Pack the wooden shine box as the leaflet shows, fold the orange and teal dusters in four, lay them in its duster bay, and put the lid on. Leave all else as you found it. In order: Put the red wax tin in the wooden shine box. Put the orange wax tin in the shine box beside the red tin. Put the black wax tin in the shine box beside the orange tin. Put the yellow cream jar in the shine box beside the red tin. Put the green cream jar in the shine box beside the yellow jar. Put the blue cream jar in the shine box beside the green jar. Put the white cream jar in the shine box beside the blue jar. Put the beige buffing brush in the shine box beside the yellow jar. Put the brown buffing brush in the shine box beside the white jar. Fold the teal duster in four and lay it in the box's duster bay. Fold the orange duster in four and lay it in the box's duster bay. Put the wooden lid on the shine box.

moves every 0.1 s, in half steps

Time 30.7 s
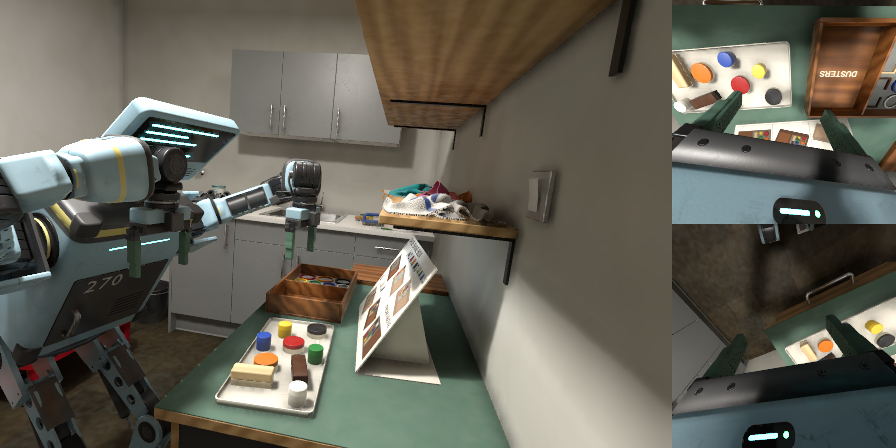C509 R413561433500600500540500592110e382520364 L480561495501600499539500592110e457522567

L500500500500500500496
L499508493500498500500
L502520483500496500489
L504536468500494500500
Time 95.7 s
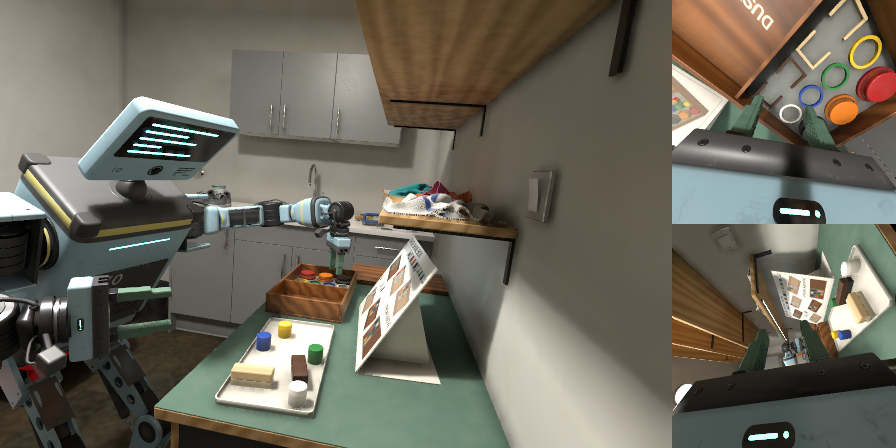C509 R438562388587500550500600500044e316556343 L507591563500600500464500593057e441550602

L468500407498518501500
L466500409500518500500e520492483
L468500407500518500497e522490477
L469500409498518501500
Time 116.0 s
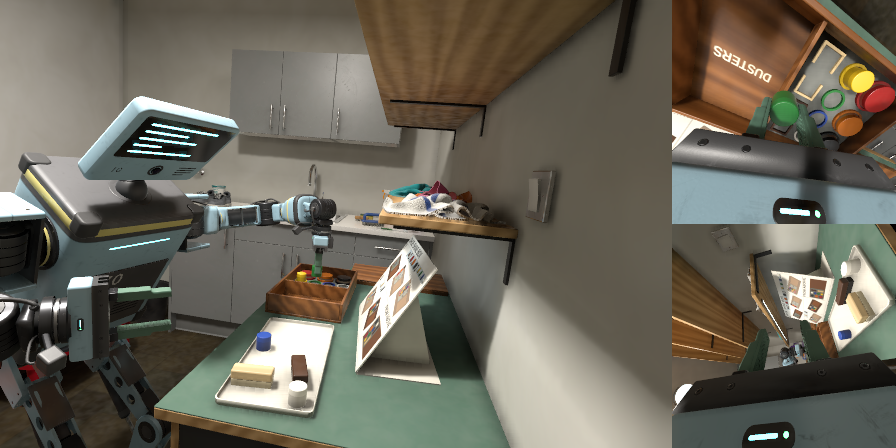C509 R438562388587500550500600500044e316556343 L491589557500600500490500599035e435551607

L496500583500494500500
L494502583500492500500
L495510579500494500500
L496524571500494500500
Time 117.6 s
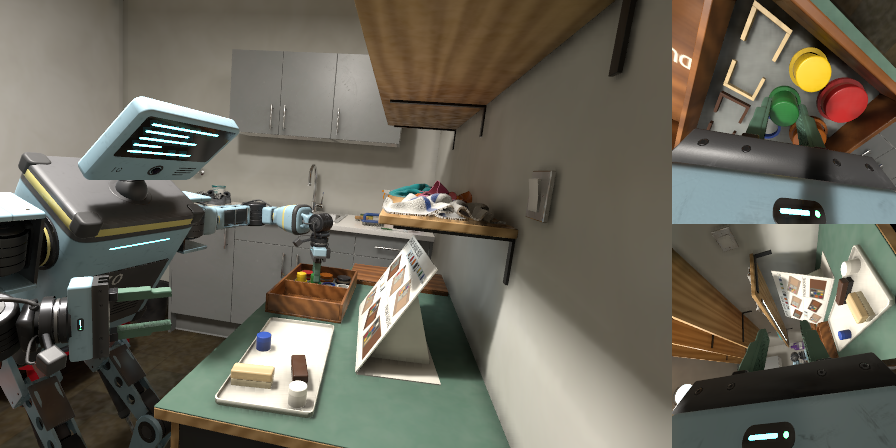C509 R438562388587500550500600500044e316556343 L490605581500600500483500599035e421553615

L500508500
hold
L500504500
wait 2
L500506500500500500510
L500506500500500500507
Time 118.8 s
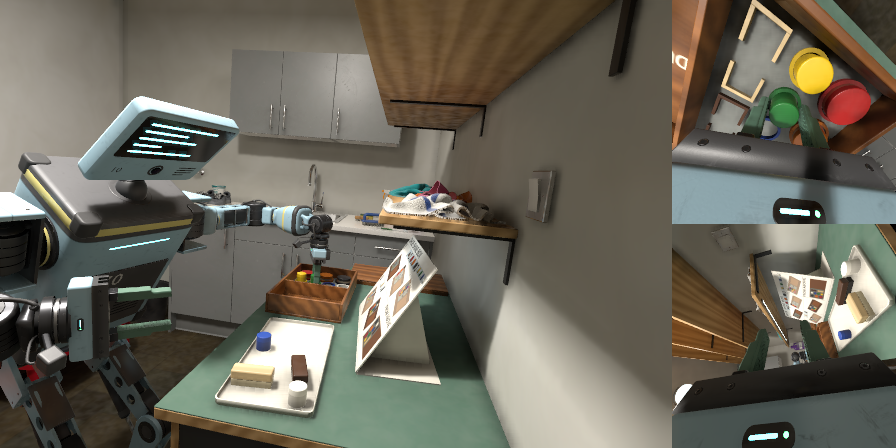C509 R438562388587500550500600500044e316556343 L490606581500600500483500599042e421553615

L499456498
L498432491
L496422480
L492442452500504500500
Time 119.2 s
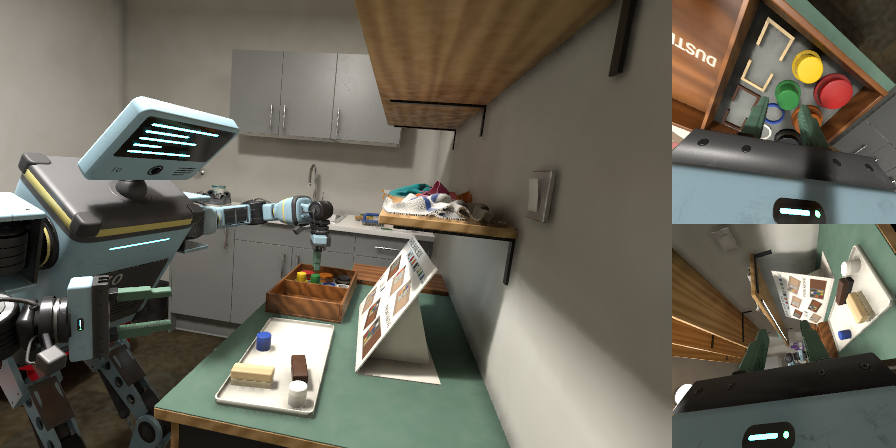C509 R438562388587500550500600500044e316556343 L489591578501600500483500599042e422552615

L486472423501508502503
L482490409501508502500
Re502500499 L481498404500508500500e536494478
L479500406498508501500e541492477
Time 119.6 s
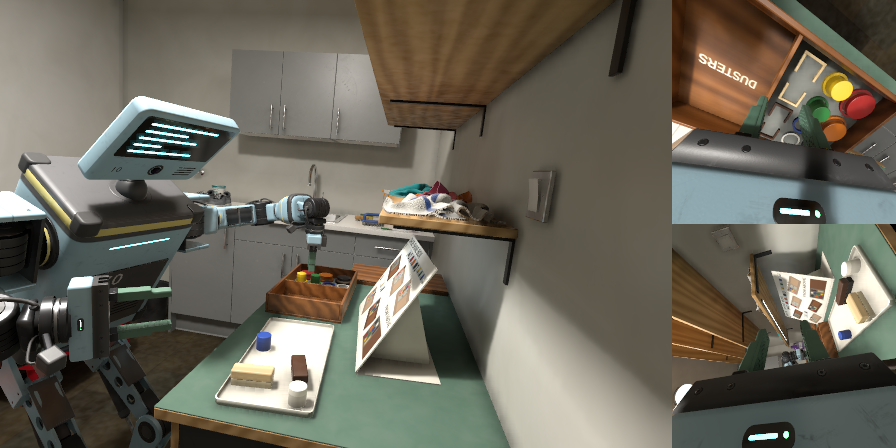C509 R438562388587500550500600500044e316556343 L485589558500600500490500599045e429551611

L480500407498508501500e544492471
L482502406500508500500e547494466
L481500404500508500503e549492462
L479502406498508501500e552490457
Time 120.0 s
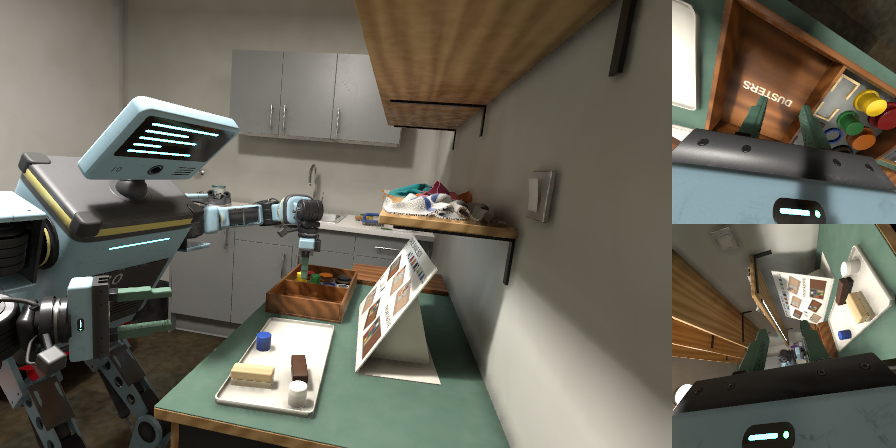C509 R438562388587500550500600500044e316556343 L481589538500600500496500600048e439550603

L482500406498508501500
L482500406500510500500
L481500404499510498500
L479502406499508498500
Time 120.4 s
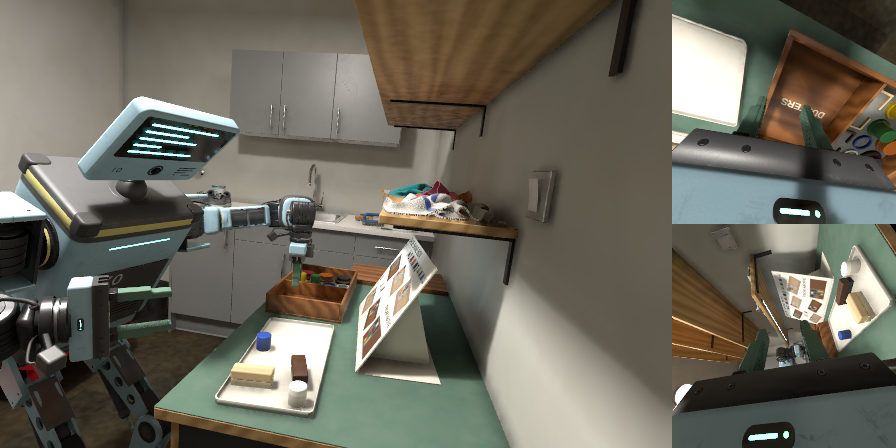C509 R438562388587500550500600500044e316556343 L477589517500600500502500600048e450548591

L480500407498508501500e546488431
L482500406498508501500e544486425
L482500406500508500503
L482502406500508500500
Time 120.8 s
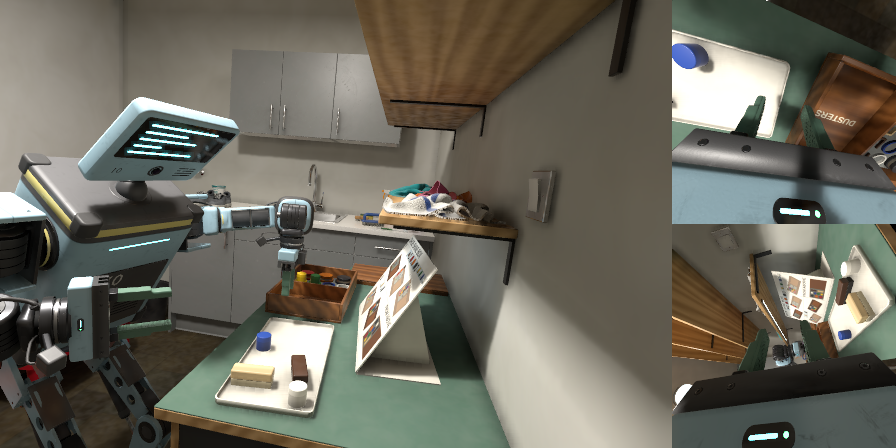C509 R438562388587500550500600500044e316556343 L472590497500600501508500600051e460546575

L482500406499508498500
L480500407499508498500
L480500407500508500500e521490413
L482502409500510500500e515490412
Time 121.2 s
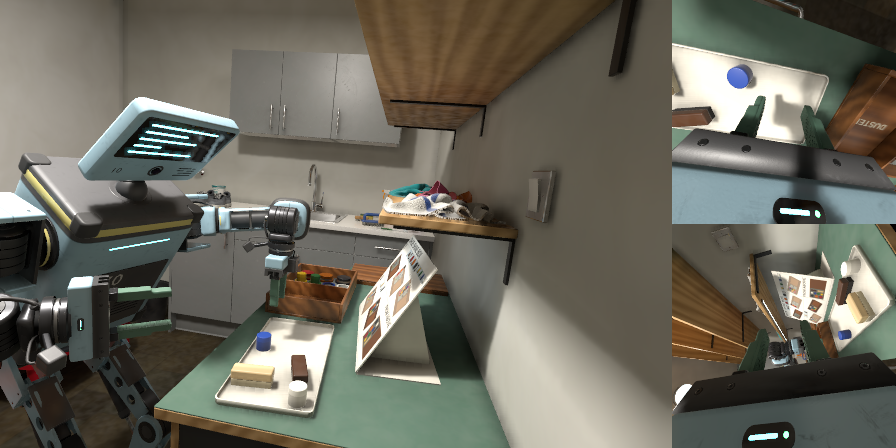C509 R438562388587500549500600500044e316556343 L468590477500600501514499599051e466545556

L483506410500510500500e511496416
L483520423e507506430
L487532438
L492532460497500500500
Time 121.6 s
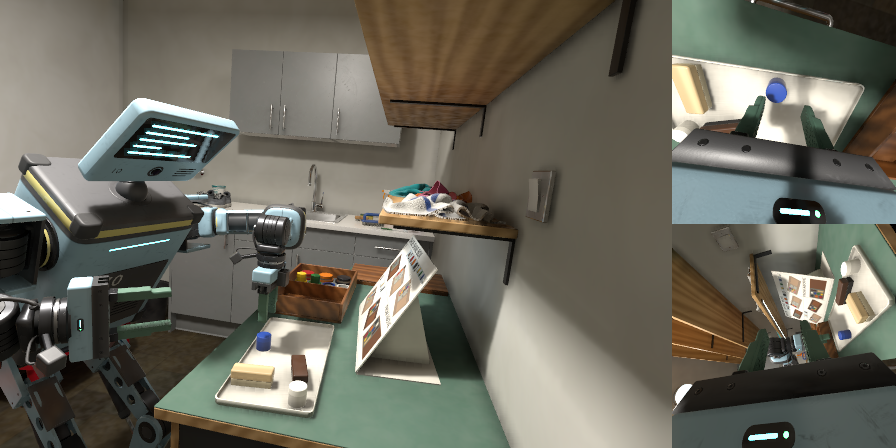C509 R438562388587500550500600500044e316556343 L465594461500600501518499598051e468545539

L495526475
L498516488
hold
hold
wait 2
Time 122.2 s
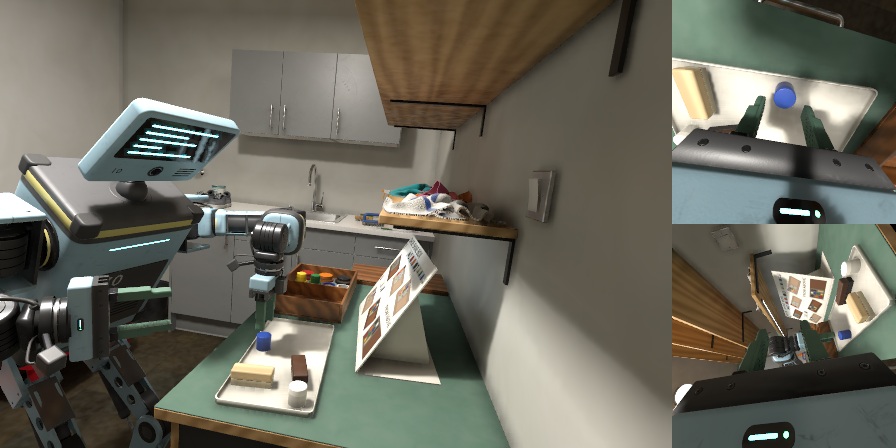C509 R438562388587500550500600500044e316556343 L465597459500600500518500598051e468548537

L500512500
L500528500500500500497
L501544502
L501552502
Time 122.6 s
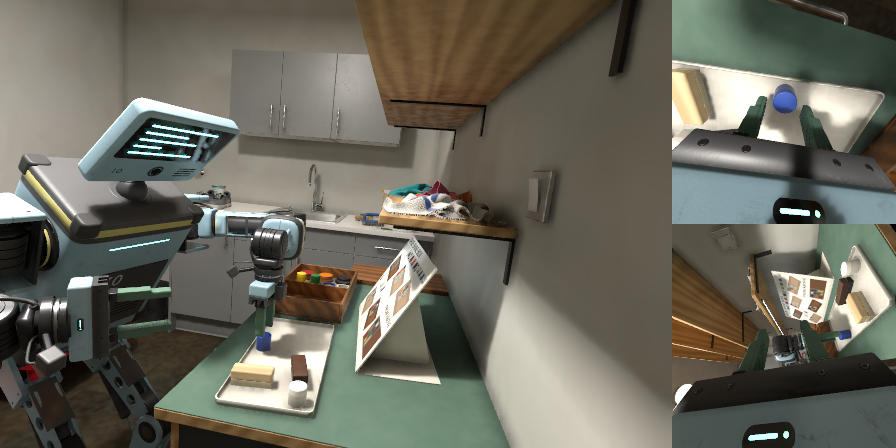C509 R438562388587500550500600500044e316556343 L465603459500600500518500598048e468550537

L501544502
L500528500
L500512500
hold
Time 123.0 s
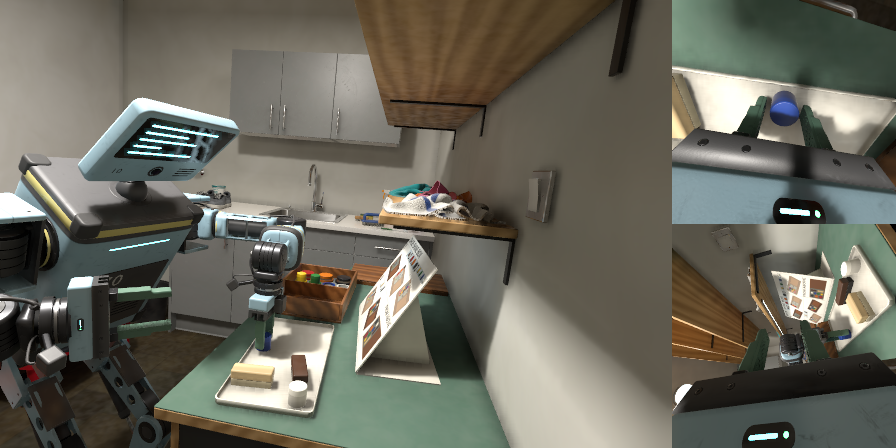C509 R438562388587500550500600500044e316556343 L465609459500600500518500598048e468554537

hold
L500500500500500500460
L500500500500500500460
L500500500500500500460
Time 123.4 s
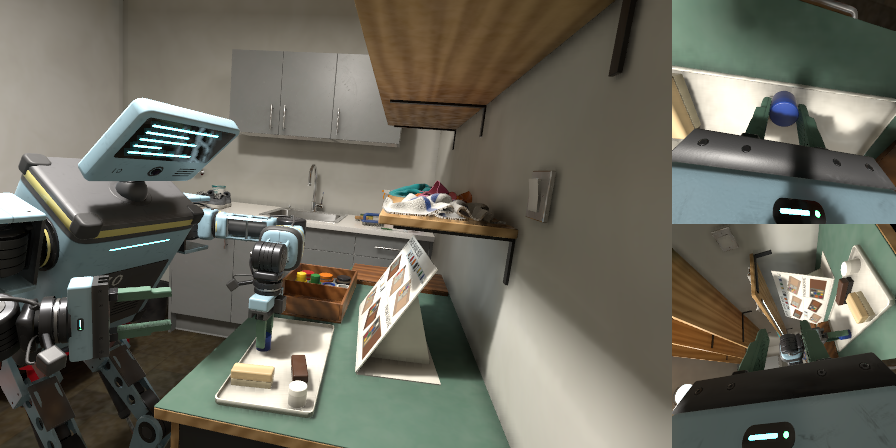C509 R438562388587500550500600500044e316556343 L465609459500600500518500598035e468554537

L500500500500500500490
L500500500500500500490
L500500500500500500490
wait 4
L500482500
L500460500
L500436500
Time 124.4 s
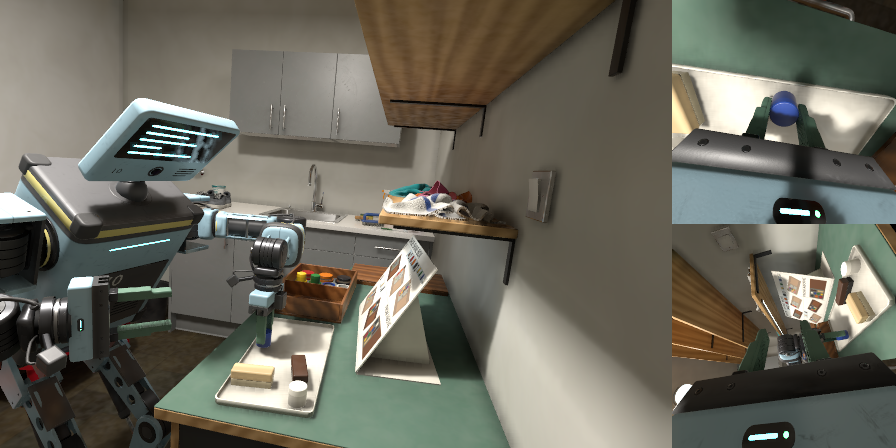C509 R438562388587500550500600500044e316556343 L465605459500600500518500598035e468552537

L503424503
L507424518e497456515
L512436537
L518462560500496500500
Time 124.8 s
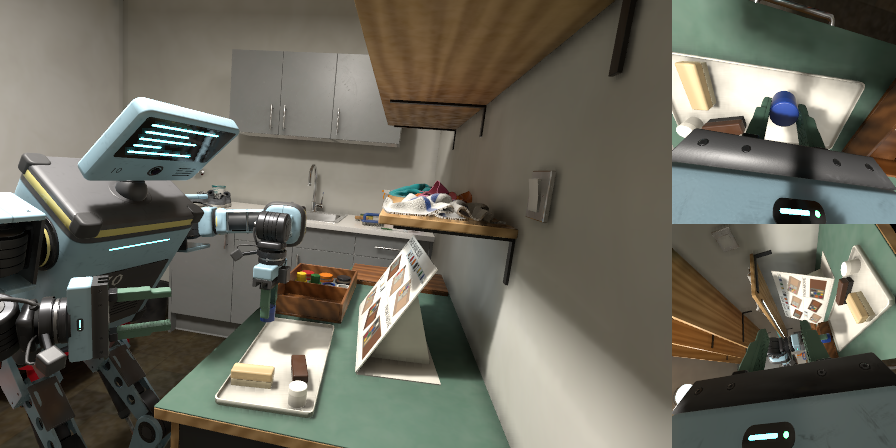C509 R438562388587500550500600500044e316556343 L466590463500600499518501598035e467544541

L524488576501492502500
L526500582501490502500
L526500582500492500500
L525500583502494499500
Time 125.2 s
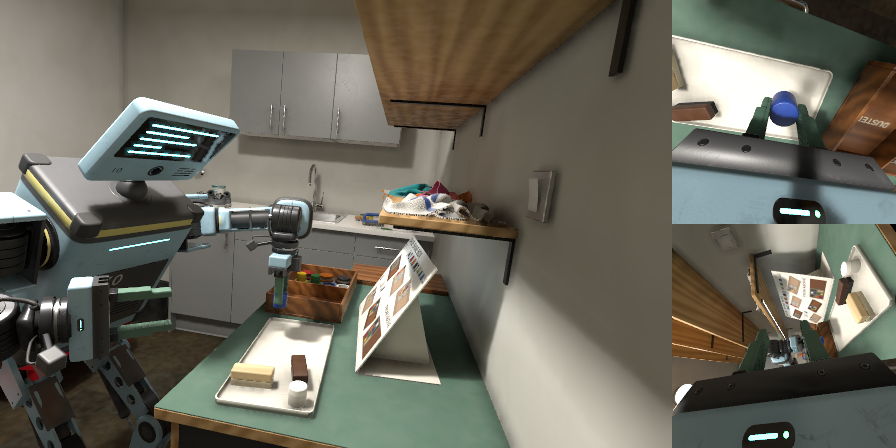C509 R438562388587500550500600500044e316556343 L472588480500600499512501599035e466545557

L525500583502494499500e480502573
L526500582501492502500e476498574
L526500582501492502500
L526500582500494500500
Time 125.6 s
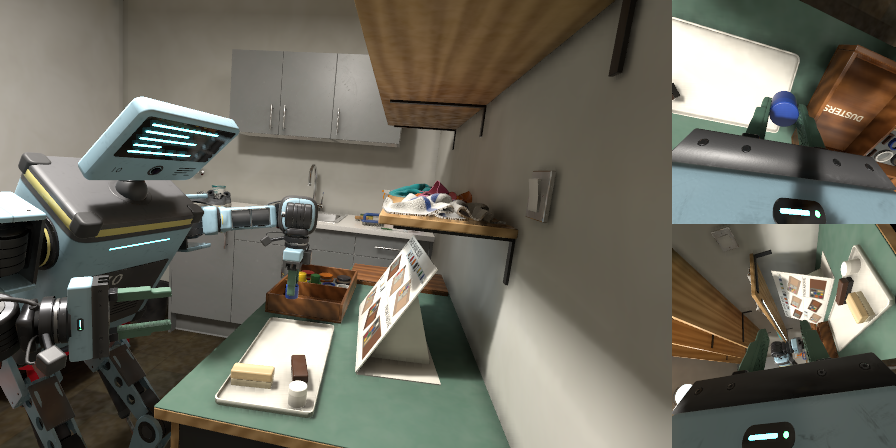C509 R438562388587500550500600500044e316556343 L477588498500600500507500600035e461545573

L526500582500494500500
L526500582500492500500
L526500582500492500500
L526500582500494500500
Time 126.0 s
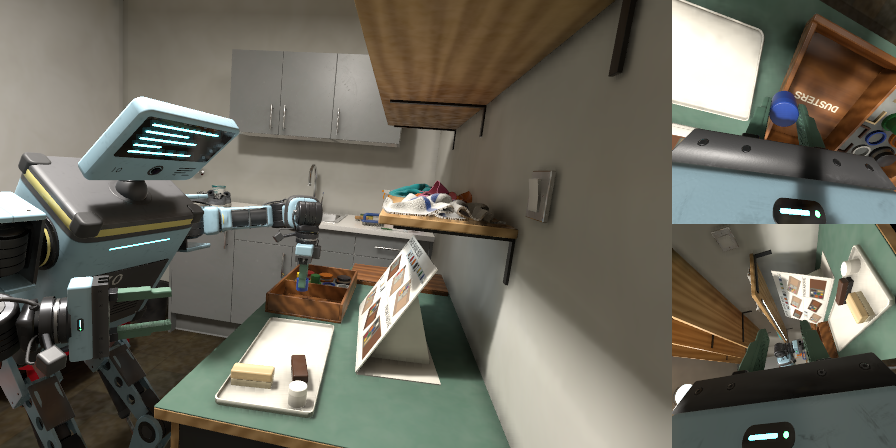C509 R438562388587500550500600500044e316556343 L483589516500600499501501600035e454548586

L526500582502494499500
L525500581502492499500
L525500581500492500500
L526500582501494502500e467500538
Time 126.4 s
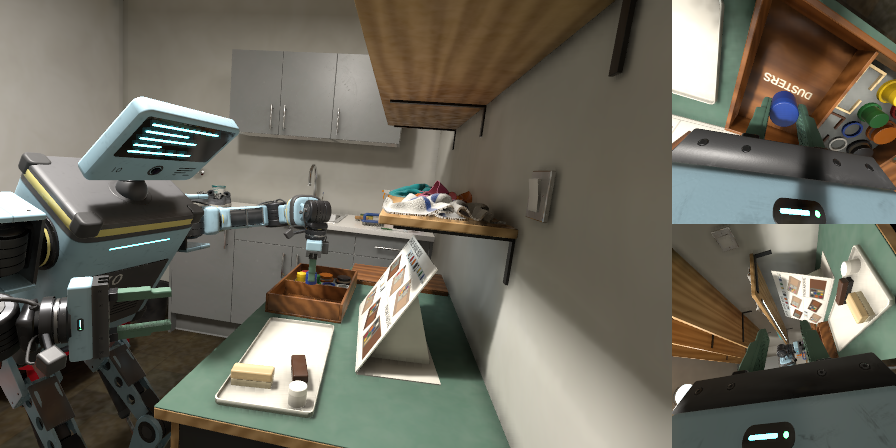C509 R438562388587500550500600500044e316556343 L489589533500600499496501600035e446549596

L526500582501494502500e470498533
L526498582500492500500e469500531
L526500582502492499500
L526500582502494499500
